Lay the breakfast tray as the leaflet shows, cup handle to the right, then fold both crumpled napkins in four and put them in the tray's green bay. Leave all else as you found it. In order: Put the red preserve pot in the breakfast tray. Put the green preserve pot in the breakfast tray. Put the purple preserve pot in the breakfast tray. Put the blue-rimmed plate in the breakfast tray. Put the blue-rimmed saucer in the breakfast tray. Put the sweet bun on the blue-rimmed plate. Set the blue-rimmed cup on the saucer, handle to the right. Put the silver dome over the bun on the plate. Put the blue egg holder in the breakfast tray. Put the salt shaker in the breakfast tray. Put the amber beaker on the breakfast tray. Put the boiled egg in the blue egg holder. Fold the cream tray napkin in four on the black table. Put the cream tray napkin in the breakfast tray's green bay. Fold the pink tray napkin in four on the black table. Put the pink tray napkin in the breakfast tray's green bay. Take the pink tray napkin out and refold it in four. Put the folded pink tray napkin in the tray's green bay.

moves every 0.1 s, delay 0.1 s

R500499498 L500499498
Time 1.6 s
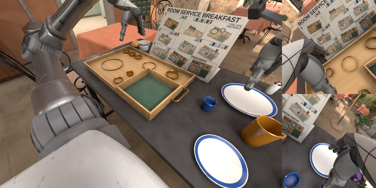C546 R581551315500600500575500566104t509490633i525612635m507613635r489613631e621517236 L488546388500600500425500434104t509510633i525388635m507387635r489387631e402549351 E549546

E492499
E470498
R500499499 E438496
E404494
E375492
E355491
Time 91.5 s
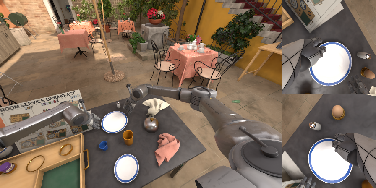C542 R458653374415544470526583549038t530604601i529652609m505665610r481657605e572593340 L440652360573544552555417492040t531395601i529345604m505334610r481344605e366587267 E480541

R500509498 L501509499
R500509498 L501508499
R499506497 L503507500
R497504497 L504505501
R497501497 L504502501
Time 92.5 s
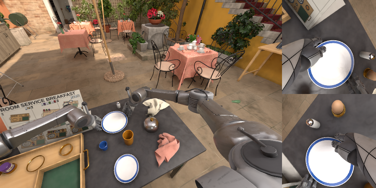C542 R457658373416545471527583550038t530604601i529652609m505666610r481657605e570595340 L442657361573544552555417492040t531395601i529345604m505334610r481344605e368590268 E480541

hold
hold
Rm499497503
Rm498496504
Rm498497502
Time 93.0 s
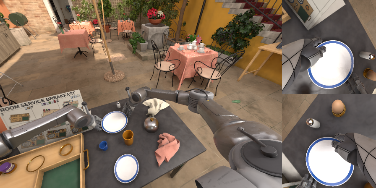C542 R457658373415545471526583550037t530604601i529652609m505665612r481657605e570595340 L442657361573544552555417492040t531395601i529345604m505334610r481344605e368590268 E480541

R499499498m499501498 L501499499
R498499498m500503496 L502499500
R498499498 L503499500
R498499498 L503499500
R498500498 L503499500
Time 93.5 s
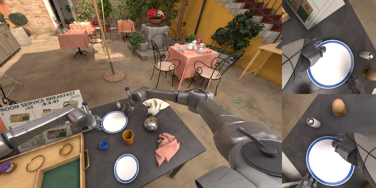C542 R456658373415544471526583549037t530604601i529652609m504664611r481657605e569595340 L442657361573544552555417492040t531395601i529345604m505334610r481344605e368590269 E480541

R498500497 L503499500
L502499500m500499499
Lm500499499
Lm500499499
Rm501500500
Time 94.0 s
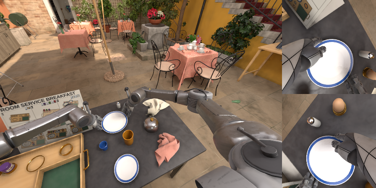C542 R455658372416545471527583550038t530604601i529652609m504666610r481657605e569595340 L443657362573544552555417492041t531395601i529345604m505332608r481344605e368590270 E480541

hold
Rm501500501
Ri500503496
hold
Rm500500499
R499499499m500501498
R499499498m500501499 L501499500
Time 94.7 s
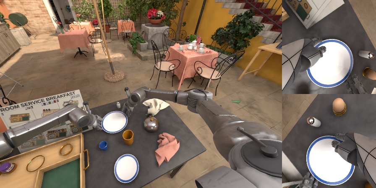C542 R455658372416545471527583550038t530604601i529652609m505666610r481657605e569595340 L443657362573544552555417492041t531395601i529345604m505332608r481344605e369590270 E480541

R499499498 L502499500
R499499498m500500501
R499499498m500500499r500499501 L502499500m500502502
R498499498m500499501 L502499500
Rm500496504 Lm500502501
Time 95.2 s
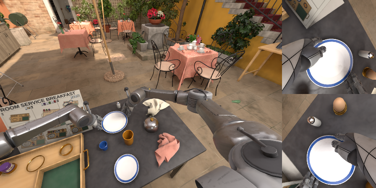C542 R455658372416545471527583550039t530604601i529652609m505667609r481657604e569595340 L444657362573544552556417492041t531395601i529345604m504332607r481343604e369591270 E480541

R499498497m500499500 L502499499m500503502r500501501
R499498497m500495504r500499501 Lm501504504
Rm499501498 Lm501505506r500502502
Rm499501498 Lm501506507r500502503
Rm499501497 Lr501502503
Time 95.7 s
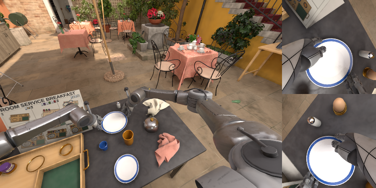C542 R455658372416545471527582550038t530604601i529652609m505665611r481656605e569595340 L444657362573545552556417493040t531395601i529345604m504333607r480343604e369590270 E480541

Rm499500497 Lm501504505r501502503
Rm499496502 Lm501503504
R498498497m500497500r500500501 Lm501503504
Rm500501497r500499502 L503499500m501505506
R497498497m500504494 Lm501505506
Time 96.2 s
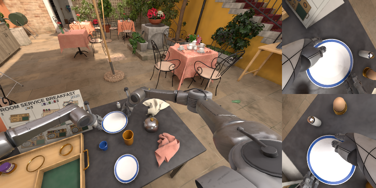C542 R455658372416545471527583550038t530604601i529652609m504666607r480659602e569595340 L444657362573545552556417493040t531395601i529345604m505333609r481343605e369591270 E480541

Rm501500500r501497504 L503498501
R497499497m500499503r501496505 L503498501
Rm500501501r501495506 Lm501505506
Rm500499503r501494506 L503499500m501506507r501501501
Rr501494507
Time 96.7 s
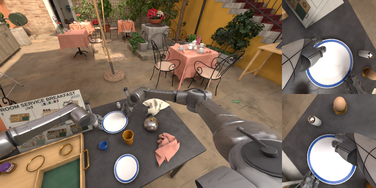C542 R454658372416546471527582550039t530604601i529652609m505669606r480659601e568595340 L444657363573545552556418493040t531395601i529345604m505333608r481343605e370590271 E480541

hold
Rm500498504r501495506
Rm500497504r502493507 Lm500507508r500502502
Rm500495506r502492508
Rm500495506r502493507
R497497497m500495506 L503497500
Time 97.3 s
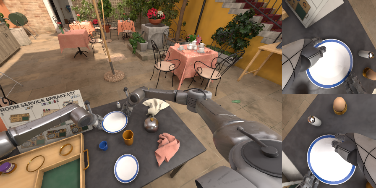C542 R454658372416546471528582550039t530604601i529652609m505667608r481657603e568595340 L444657362572545552556418493040t531395601i529345604m505333608r481343605e370590271 E480541

Rr501494507
R497495497r502492509 L504495499
R497494497r501493508 L504494499
R497492497 L504492500
R497491497m499496505r501493508 L504491500m501508509
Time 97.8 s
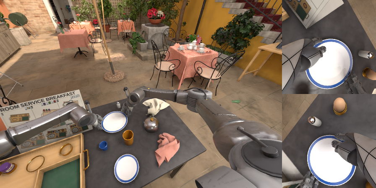C542 R454657372416546471528582550038t530604601i529652609m505666610r481656605e569594341 L444656362572546552557418493040t531395601i529345604m504332608r481343605e369589271 E480541

R497490497 L504491500m501509509
R497490496m499496504 L503491500
R496490496m500495505r502494507 L503491500m501510510
R496490497 L504491500m501510510r501502503
R497492497m500496503 L505492500m501510510
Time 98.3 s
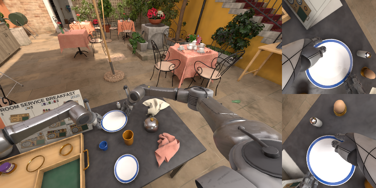C542 R454653372416546471528582550038t530604601i529652609m505665611r481657605e569592342 L444652362572546552557418493040t531395601i529345604m505334609r481343605e368588271 E480541

R497494497m499497503r502494506 L505493501m501510510
Rr502495506 Lm500511511r501501502
Rm499496505r502494506 Lr501502502
R497497497m499496504r502493507 Lm500511511r501504503
Lr501502502
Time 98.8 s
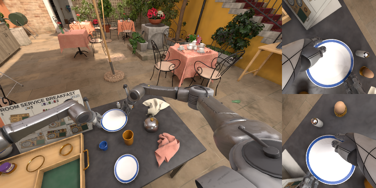C542 R455652372416546471528582550038t530604601i529652609m505666610r481657604e569591342 L444651362572546552557418493039t531395601i529345604m505336611r481344607e368587271 E480541

Rr502493508 Lm501509510r501501500
Rm499495506r502493508 Lm501508509r501500499
Ri500503496m499496505r502492509 Lm501509509r501500498
R496496496m499495506 L505496500m500508508r501500498
R495494495499499502500m499495505 L504494499r501500497
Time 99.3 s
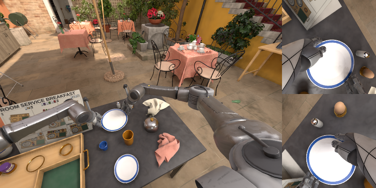C542 R455651372416546471528582550038t530604601i528652609m505666609r481658604e569591342 L444651362572546552557418493039t531395601i529345604m505336612r481345608e368587271 E480541

R495490494 L504490497502500497500
R495487493m499496505r502492509 L503487496502499497500m501508508r501499496
R494483492499498503500m499495505 L502484494501499498500r501501498
R492481490m500496505 L502482493501499498500r500499498
R489481486499497502500r503492508 L499482489501499498500
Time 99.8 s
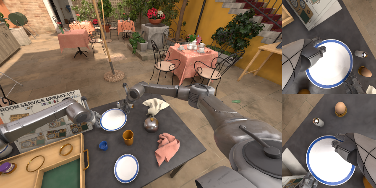C542 R454647370416546470527582550037t530604601i528652609m504664612r481656606e570589343 L443646360571546553557418495040t531395601i529345604m505333609r482344603e366584270 E480541

R485482482499496502500 L494483484501498498500r500500501
R481486478499495502500m499497503 L490487480502497498500m501511511r500502503
R479490476499495502500m499498502r502494506 L488491478502496498500r500502504
R478494475499495502500 L488494478501496498500m501511512r499500502
R478495476499495502500m499498502r502494506 L488496478501497498500m501511511r500500502
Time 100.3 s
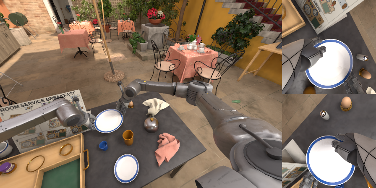C542 R446641361419546464524582552038t530604601i528652609m505665611r481656606e565587345 L436640350567546559558418499040t531395601i529345604m505334609r481344604e359580261 E480541

R478496476499495502500m499498502r502494506 L488496478501497497500r500501502
R478496476499495502500 L487496477502497498500m501512512r500501502
R478496475499495502500m499498503 L486496477502497498500e488492478
R478496475499496502500 L487497478501497498500e489494478
R478496475499496502500 L487497479501497498500e489494477
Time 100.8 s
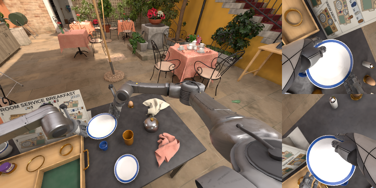C542 R438640351422546458520582553038t530604601i528652609m505666610r481657605e556587345 L428639340563545563557418502039t531395601i529345604m505334610r481343605e353576250 E480541

R478496476499496502500m499498502 L486498479501498498500
R478497476499496502500m499499502 L486497479502498498500r500500499
R478497476499496502500 L486497479502497498500r500500499
R478497476499495502500m499497503 L486497479502497499500r500500499
R478497476499495502500m500496504 L486498479501496499500m500511511r500499500
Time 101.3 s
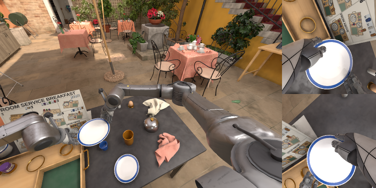C542 R427639339425546453516582555039t530604601i528652609m504667609r481657604e546588345 L418639328559545567557418506039t531395601i529345604m505334610r481344605e348572237 E480541

R478498477499495502500r501492508 L487498480501496498500r500500501
R478498477499495502500m500496504 L486498480501496498500
R478497476499495502500 L486498480502497498500m501511512
R478497476499496502500r502492508 L486498480502497499500
R478498476498496502500r502492508 L486499480502497499500r500500499
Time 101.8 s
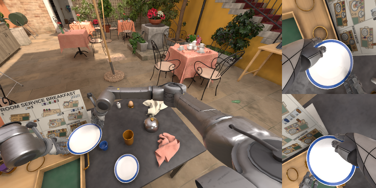C542 R416639330429547447512582556038t530604601i528652609m505665610r481656605e536588344 L409639317553546571556418510040t531395601i529345604m504334609r481343605e345567224 E480541

R478498476498496502500 L486499480502497499500m502511512
R477498476499495502500r502493508 L486499481502497498500m502512512
R477498476499495502500 L485498481502496498500r500500501
R478498476498496502500m499497504r502492509 L485498481502496498500m501513513e499484478
R478498476498496502500r502492508 L486498481502497499500e499482480
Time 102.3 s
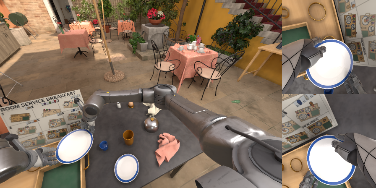C542 R407640321433546442508582557038t530604601i528652609m505665610r481657605e524589341 L400639308548545575555418514040t531395601i529345604m505334609r481343604e344560212 E480541

R478498476499496502500r502492508 L486498481502497499500m501512512
R478498476499496502500 L486498481502497499500r500500499
R480498477498496502500 L487498483502497499500
R482498479498497502500 L489499485502498498500r500501500
R485498482498497502500m500497504 L492499488502498498500
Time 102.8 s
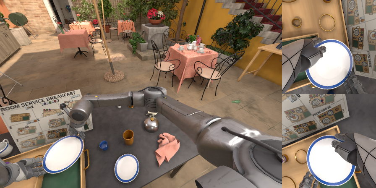C541 R397640311437546438504582557038t530604601i528652609m504666610r481656605e513589337 L391639298543546578555418518040t531395601i529345604m505334609r481343604e345551202 E480541

R487498484 L494498491
R491498487499498502500m500497503r503493508 L496498493502499499500m501513512
R493498489m500494506 L498498496
R495498492498499502500m500495505 L501498498m501513512
Rm500496503
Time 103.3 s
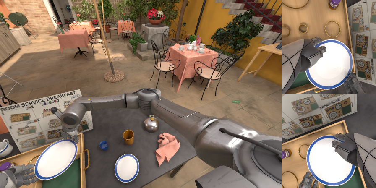C541 R392640306438546436502582557038t530604601i528652609m505665611r481657605e508589335 L387639293540546579554418520039t531395601i529345604m505335610r481344605e346547198 E480541

Rr502493508 Lm501513513
Rm499497503r502493507
Rm499498503r502494507
Ri501503495m499498503r502494506 Lm501512512
Rm499496504r502493508
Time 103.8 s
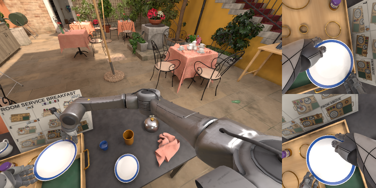C541 R392640306438546436502582557038t530604601i528652608m505666609r481658604e508589335 L387639293541546579554418520039t531395601i529345604m505335611r481344605e346547198 E480541

Rm499496504r502493507 B500501500
Ri500503496r502492508 B500502501
Rm499497504 B500503501
Ri500500499r502492509 B500503502
Rm499496505 B499504502
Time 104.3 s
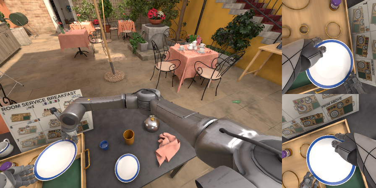C541 R392640306438546436502582557038t530604601i529652608m505666610r481657605e508589335 L386639293541546579554418520039t531395601i529345604m505335610r481344605e346547198 E480541

Ri500500499r502492509 Lm500511511 B499505503
Ri500505494 B499506502
B500506503
B500507503
Ri501503496 B499508504
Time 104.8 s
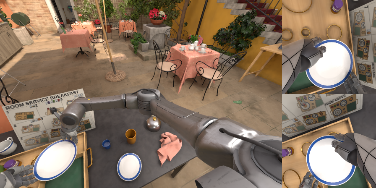C541 R392640306438546436502582557038t530604601i528652608m505665610r481657605e508589335 L386639293541546579554418520039t531395601i529345604m504334610r481344605e345547198 E480541

Ri501500500 B499508504
Lm501512512 B499509504
B499509504
Ri500500499m500497504r502492508 B499510505
Lm502512512 B499510505
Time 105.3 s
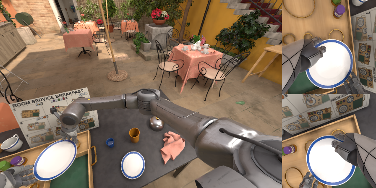C541 R392640306438546436502582557038t530604601i529651610m505665610r481657605e508589335 L387639293541546579554418520039t531395601i529345604m504334610r481344605e345547198 E480541

B499511505
Ri500504496m499498502 B499511505
Ri500506493 B499511505
Ri500506493r501492507 B499511505
Rm500497503 B499511506
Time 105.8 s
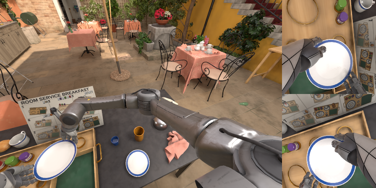C541 R392640306438546436502582557038t530604601i529652609m505666610r481656605e508589335 L387639293541546579554418520039t531395601i529345604m505334610r481344605e345547198 E480541

Rm500496504 B499512506
Ri500500499r502493507 B499512506
Rr502494507 B499512505
Lm500512512 B499511505
Ri501505494 B499511505
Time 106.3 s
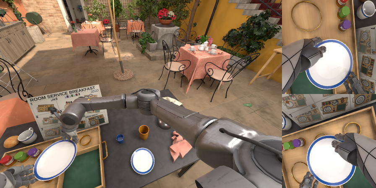C541 R392640306438546436502582557037t530604601i528650611m505666610r481656605e509589335 L387639293541546579554418520039t531395601i529345604m505334610r481344605e346547198 E480541

Ri501505494r502492509 B499511505
B499511505
Ri500503496 B499510505
B499510505
B499510505
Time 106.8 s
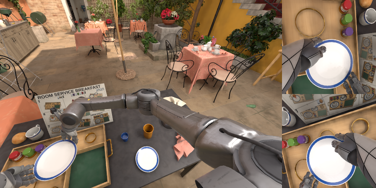C541 R392640306438546436502582557038t530604601i529652609m505665610r481656605e508589335 L387639293541546579554418520039t531395601i529345604m504334610r481344605e346547198 E480541

B499509505
B499509504
Rr503492508 B499508504
B499508503
Lm501512512 B499507503
